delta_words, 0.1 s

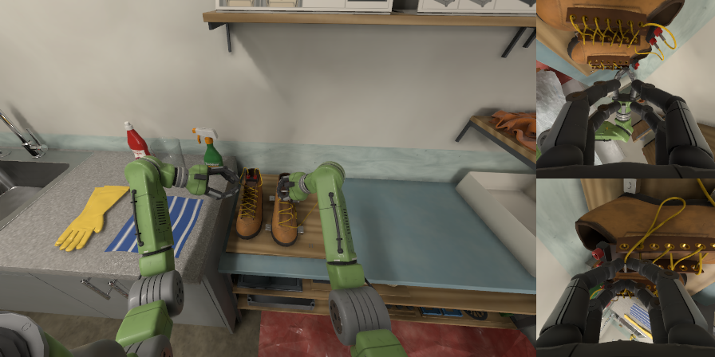R 63 545 536, -39 74 54, -1 58 -81, 0, tips 18 -8 146, 18 8 146, -18 4 148, -18 -7 148. L -113 467 487, 84 45 29, 1 -56 83, 14, tips 18 15 147, 18 -15 146, -18 -15 146, -18 15 146. Base. Camera 730, 0 67 74, 100 -1 0

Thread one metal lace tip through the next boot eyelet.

R down 9 away 6 tipaway 0 close 1t500509496i500487494m500483491r500517492 L right 0 open 1t500500500i500500500m500500500r500500500 B500500500
